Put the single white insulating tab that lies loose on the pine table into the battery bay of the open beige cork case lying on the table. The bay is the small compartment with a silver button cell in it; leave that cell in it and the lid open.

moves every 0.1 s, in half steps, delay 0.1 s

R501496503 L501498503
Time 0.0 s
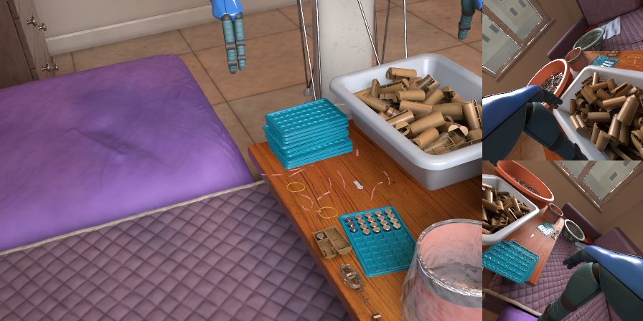C534 R487608496500600500514500401096t515488623i521606624m504606625e445579591 L592608480500600500486500599096t515512623i521394624m504394625e624606563

B500500505
B500500518
R502498501 B500500534
B500500550
B500500561
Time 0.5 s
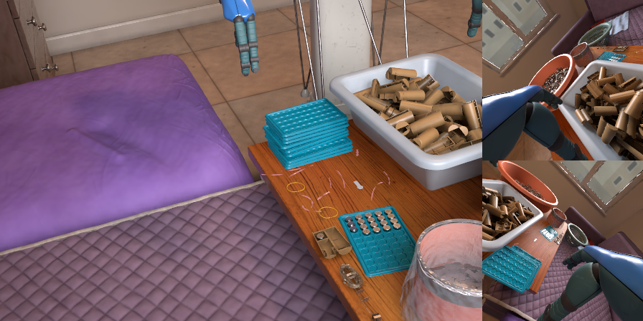C534 R497608490500600501523500403096t515488623i521606624m504606625e446579581 L602608483500600500477500597096t515512623i521394624m504394625e627606569

B500500568
B500500570
B500500566
B500500556
B500500543
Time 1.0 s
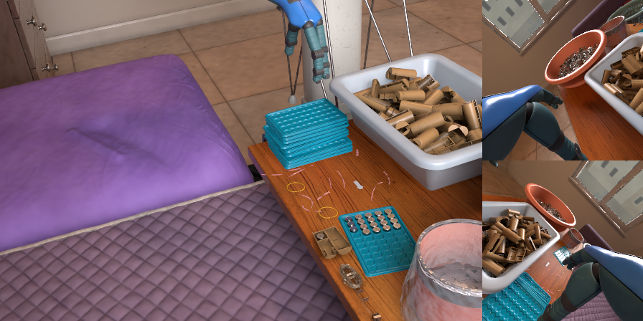C534 R523608478500600501545501411096t515488623i521606624m504606625e453579555 L627608497500600500455500589096t515512623i521394624m504394625e631606586

B500500526
hold
hold
hold
hold
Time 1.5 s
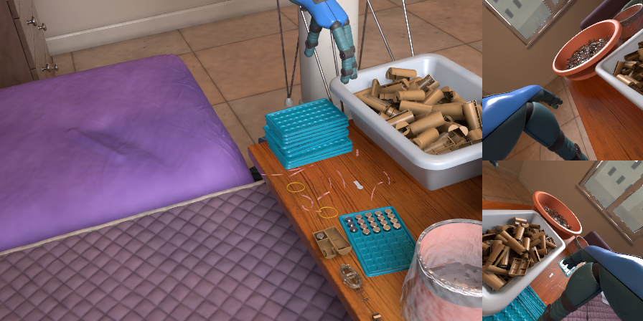C534 R528608477500600501549501413096t515488623i521606624m504606625e455579550 L632608500500600500451500587096t515512623i521394624m504394625e632606589

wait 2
Ri499500500m500496500
Ri497500500m500476497
Ri496500500m501449480
Ri495500500m502445456
Rm502465456
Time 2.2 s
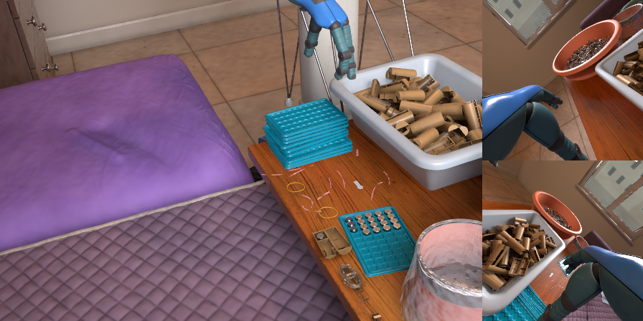C534 R528608477500600501549501413083t515488623i518605624m505567615e455579550 L632608500500600500451500587096t515512623i521394624m504394625e632606589

Rm501487473
hold
Rm500499495
hold
Rt500505502i500490502
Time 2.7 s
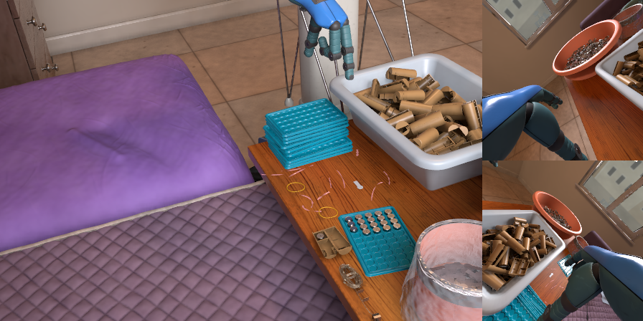C534 R528608477500600501549500413072t515488623i515605624m506544577e455579550 L632608500500600500451500587096t515512623i521394624m504394625e632606589

R502496496500494500500t500512501i500483498
R502496492500488500500t500512501i500484497
R503498484500480500500t500512500i500487489
R504500478501474498500i501488484
R505502471501466498500i501489487
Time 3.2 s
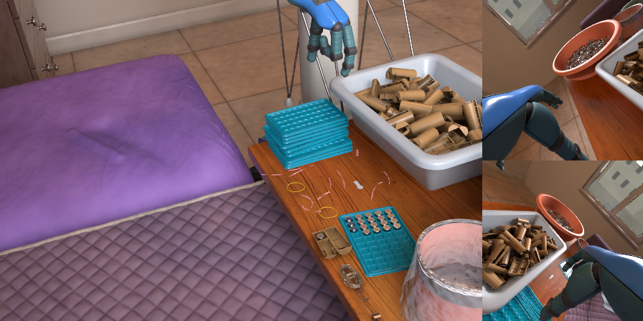C534 R529608474500600501557501418046t515503625i515583618m506544575e453577546 L632608500500600500451500587096t515512623i521394624m504394625e632606589

R504506469501462498500t500505494i501490493
R503508466502458496500t501511486i501491499
R504510464502458496500t501511483i502488500
R503512462502460496500t501509487i501495500
R503516462504460497500t500508494i500495500
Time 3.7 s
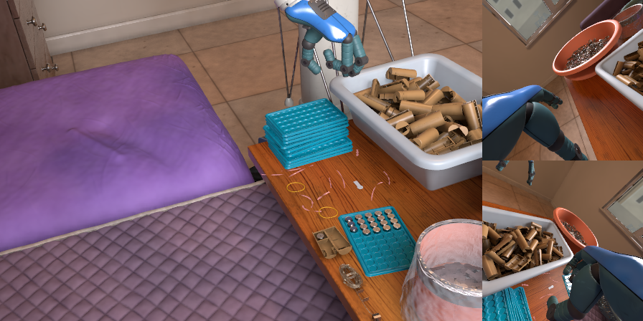C534 R530611465502600503582500443025t516515610i518566608m506544575e451570534 L632608500500600500451500587096t515512623i521394624m504394625e632606589

R501520462504458497500t501510498i500497500
R501524462504458497500t501511499e526508446
R501528462503458499500t501510500
R503530462503460499500t500501499i501495498m500500499
R504534460504458500500t501500500i500499500
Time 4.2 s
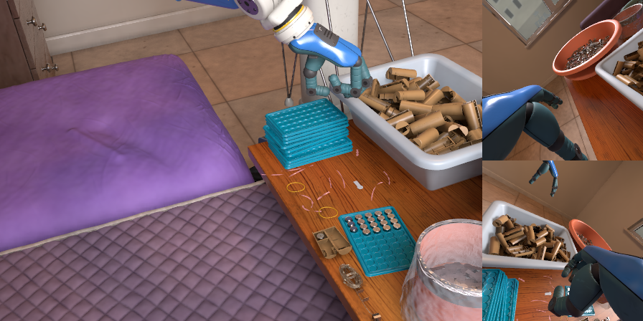C534 R530618455502600507597500476009t517529607i518563608m506544575e458572520 L632608500500600500451500587096t515512623i521394624m504394625e632606589

R504540460505458498500t500501500i500501500
R504546460505460498500t500503500
R505552462504460500500t500503498i501497498
R508558466504462502500t500501500i499500500m500500501
R512562470504466502500i499501500
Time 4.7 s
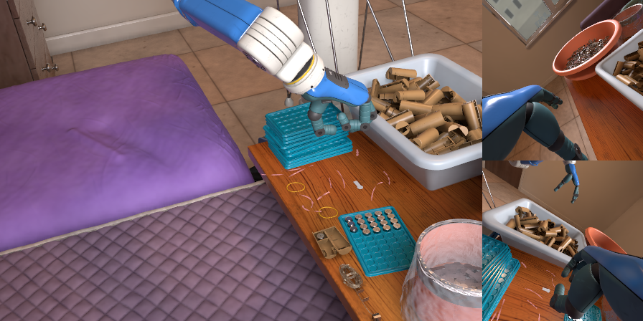C534 R531630445500599513599498511006t518531605i519561607m506544574e473575504 L632608500500600500451500587096t515512623i521394624m504394625e632606589

R515562478504474502500t500500501i499502501
R516558486502480501500
R516550494502488501500
R514540498499494502500
R510528503499498502500
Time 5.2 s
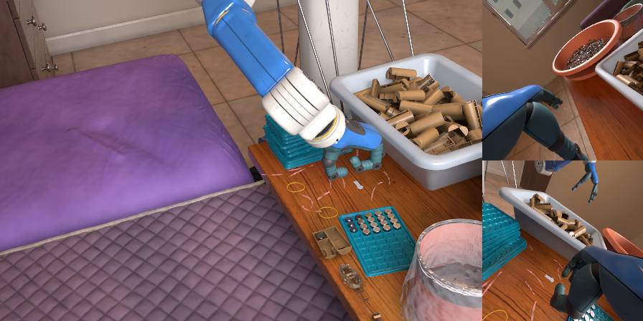C534 R534645441497599516595498530007t518531606i518563608m506544575e488578496 L632608500500600500451500587096t515512623i521394624m504394625e632606589

R509518504
hold
hold
hold
hold
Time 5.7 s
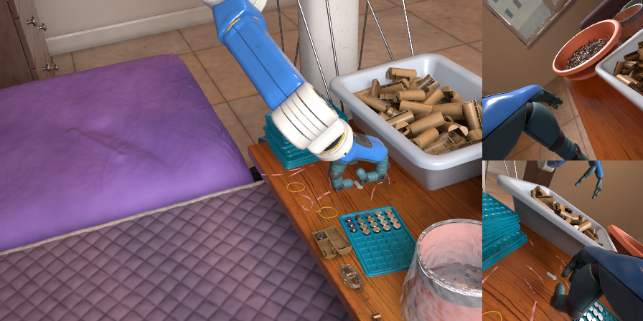C534 R536649441497599515595498530007t518531606i518563608m506544575e489579496 L632608500500600500451500587096t515512623i521394624m504394625e632606589

hold
hold
R501494503
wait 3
R501498503
R504500506504498502500
R505502509505498503500
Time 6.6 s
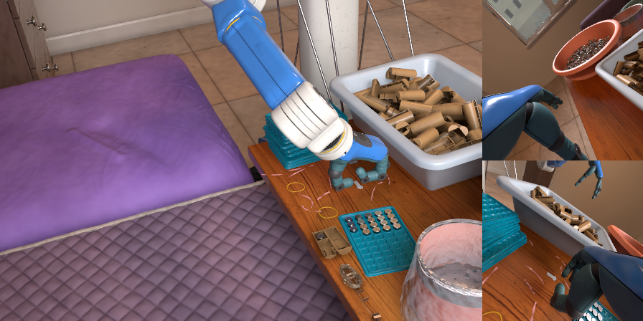C534 R536649441496599516595499530007t518531606i518563608m506544575e490579495 L632608500500600500451500587096t515512623i521394624m504394625e632606589

R505502507508498502500
R505504507506500501500
R507504508505500503500
R505504509505500503500
R505502507507498504500
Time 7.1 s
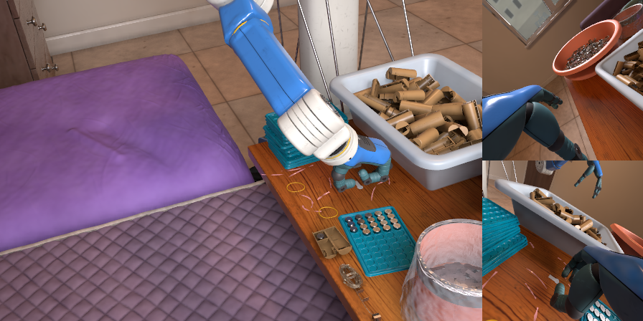C534 R537651443494597522595498531007t518531606i518563608m506544575e493579494 L632608500500600500451500587096t515512623i521394624m504394625e632606589

R505504507
R505504507505500503500
R505506509506500501500
R505504507506500501500
R504504506504500502500
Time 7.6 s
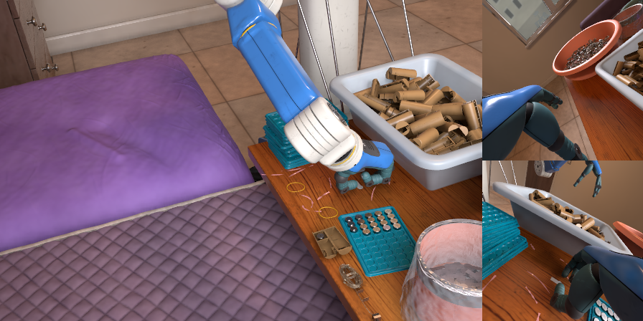C534 R538653445493596527595498532007t518531606i518563608m506544575e497579492 L632608500500600500451500587096t515512623i521394624m504394625e632606589

R500504504
R499506502
R501496503
hold
hold
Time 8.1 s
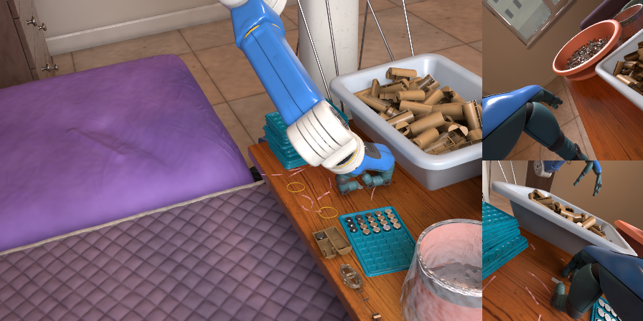C534 R538653445492596528595499531007t518531606i518563608m506544575e497580492 L632608500500600500451500587096t515512623i521394624m504394625e632606589

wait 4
R499498502
R501500503
R501502503
R501504503
hold
hold
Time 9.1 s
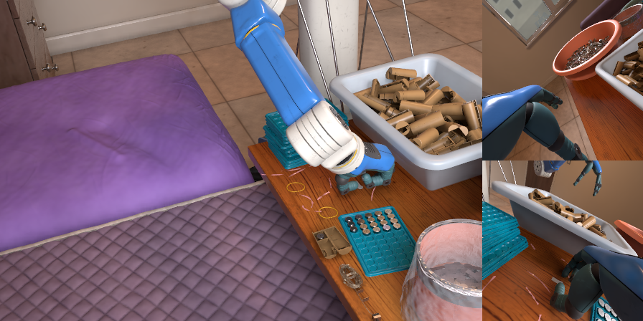C534 R538653445492596528595499531007t518532606i518563608m506544575e498579492 L632608500500600500451500587096t515512623i521394624m504394625e632606589

hold
Rt499504501i500495500
hold
hold
Rt500503500i501495500
R500502504i501495500
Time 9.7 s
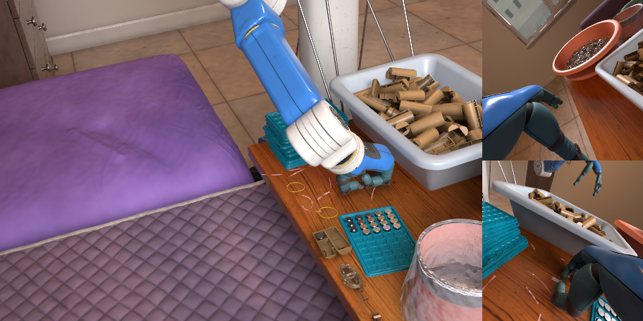C534 R538653445492596528595499531001t518535606i518558608m506544575e498579492 L632608500500600500451500587096t515512623i521394624m504394625e632606589

Rt499500500
Ri500499500
Rt500502500i500498499m500500497
Rt500503499i500497498
Ri500497499m500500497
Rm500500497
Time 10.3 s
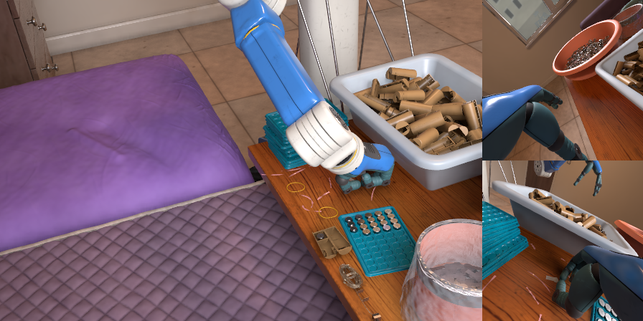C534 R538654445492596528595499531000t518538605i519552606m506544572e498580492 L632608500500600500451500587096t515512623i521394624m504394625e632606589

R503500504t500502500i500498500m500500497
Rm500500497
R499496502
R498492504500496500500t500500501i500501500
R497486505498490499500t499496502i499506501m500500502
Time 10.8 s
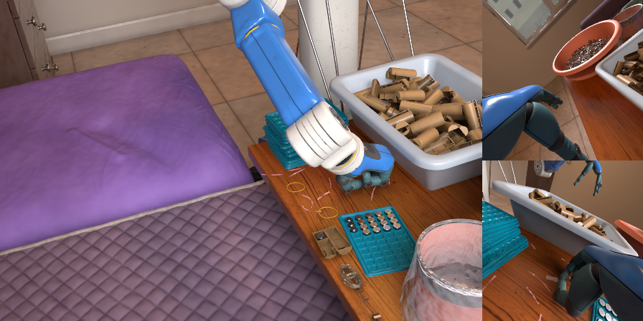C534 R538653445492596528595499532000t518539605i519551607m506544568e497580492 L632608500500600500451500587096t515512623i521394624m504394625e632606589

R499482506496484498500t499493501i498511501m500500506
R496484507496482498500
R497488505496484498500m500499503
R498492504498488499500m500500501
Ri500501500
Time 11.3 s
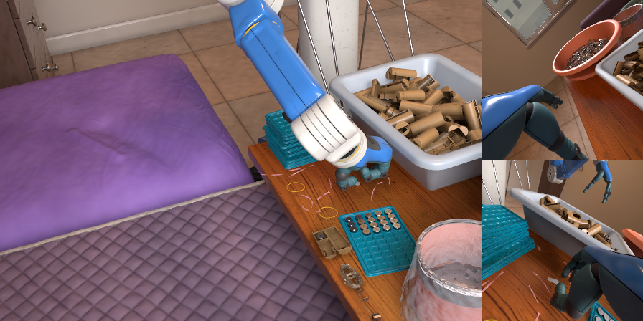C534 R537651446490596524590498544006t517532606i518562608m506543574e497579492 L632608500500600500451500587096t515512623i521394624m504394625e632606589

hold
hold
R498498504
R499500506
R498500508497502501500
R499500511
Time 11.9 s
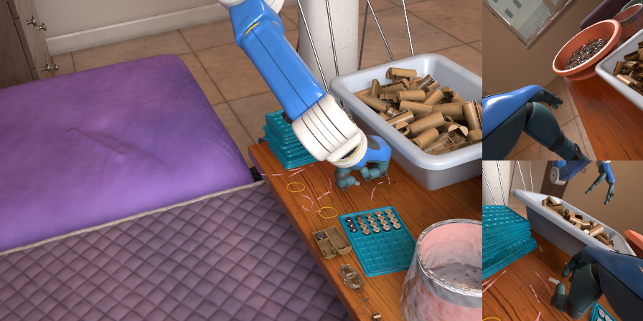C534 R537651446490597524590499545006t517532606i518562608m506543574e496579492 L632608500500600500451500587096t515512623i521394624m504394625e632606589

R497502510
R498504508
R499504506500502500500
R500504504
R500504504
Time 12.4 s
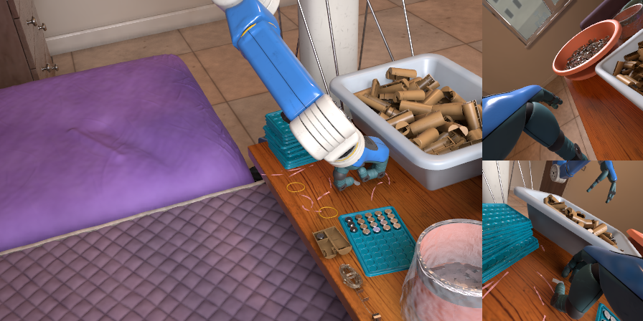C534 R537653448490597524590499543006t517532606i518562608m506543574e495580494 L632608500500600500451500587096t515512623i521394624m504394625e632606589

R501504503
R501496503
hold
Rt500499501
hold
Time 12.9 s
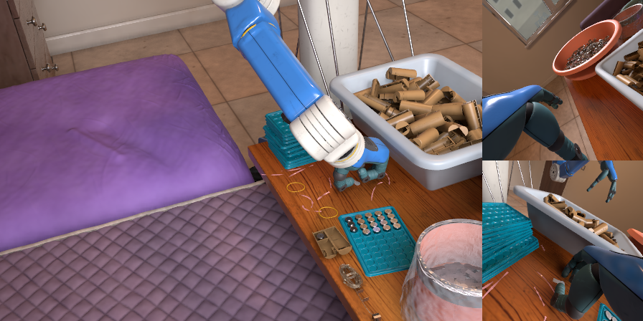C534 R537653448490597524590499543007t517531606i518562608m506543574e495580494 L632608500500600500451500587096t515512623i521394624m504394625e632606589

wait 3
R499498502
R499500502
R499502502
hold
R500502504
Rt500499501
hold
hold
Rt500504501i500495500
hold
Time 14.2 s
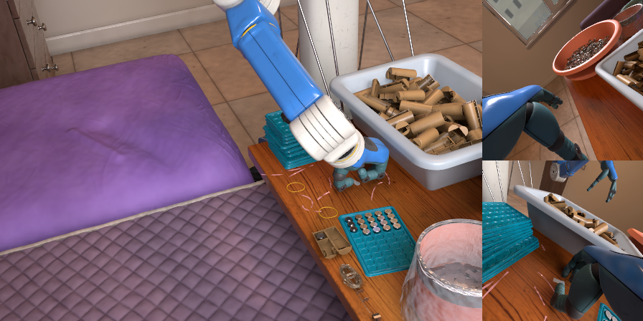C534 R537653448490597523590499543006t518532606i518562608m506543574e495580494 L632608500500600500451500587096t515512623i521394624m504394625e632606589

Rt500504500
Rt500503500i501495500
Ri501495500
hold
R500504504t500499500i500499500
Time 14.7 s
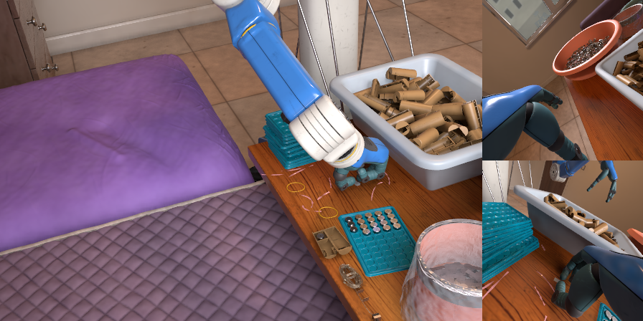C534 R537653448490597523590499543000t518535606i519555608m506543574e495580494 L632608500500600500451500587096t515512623i521394624m504394625e632606589

Rt500501498i500498498m500500498
Rt500502498m500500497
R499502502t500504499i500496499m500500497
Rm500500497
Ri501496499m500500497
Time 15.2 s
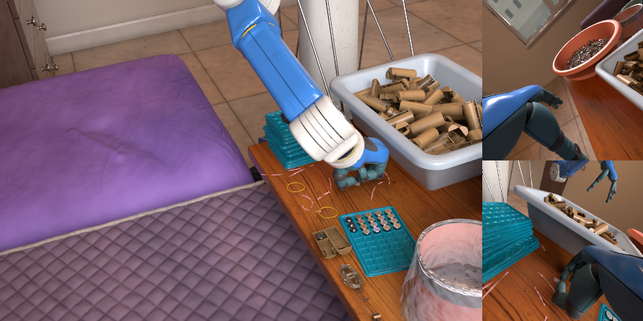C534 R537653448490597524590499543000t518535606i519555608m507544571e495580494 L632608500500600500451500587096t515512623i521394624m504394625e632606589

hold
R500498500m500500497
R499494502
R497490501m500500497
R493478492496500498500i500497498m500500497
